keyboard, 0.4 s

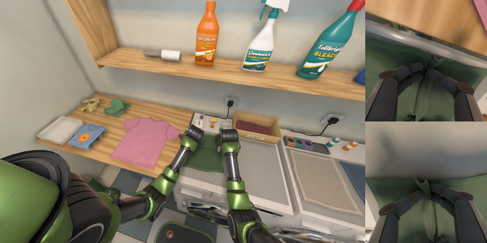R 231 738 457, -1 100 0, -17 0 -99, 10, tips 0 -12 141, 12 15 144, -12 15 144. L 61 738 475, 0 100 0, 4 0 100, 10, tips 0 12 141, 12 -14 143, -12 -15 143. Base. Camera 757, 0 73 69, 100 0 0

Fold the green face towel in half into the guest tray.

R> z28 thumb 0 -13 3 index 0 11 2 middle 0 11 2 L> z29 thumb 0 14 4 index 0 -12 3 middle 0 -11 3
